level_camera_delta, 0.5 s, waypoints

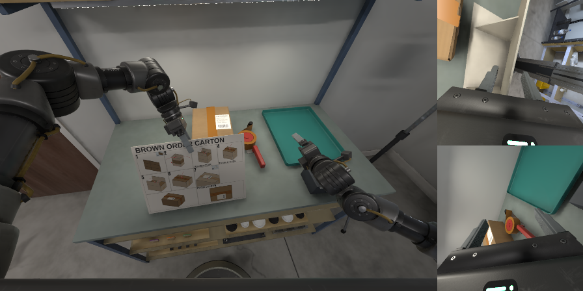R 327 505 429, 1 40 92, 60 73 -33, 99. L -107 485 410, 41 81 -41, 14 -50 -85, 50. Base. Head 0 49. Camera 1577, 0 76 65, 100 0 0

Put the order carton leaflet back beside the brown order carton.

R499500500 L458408542500499500560
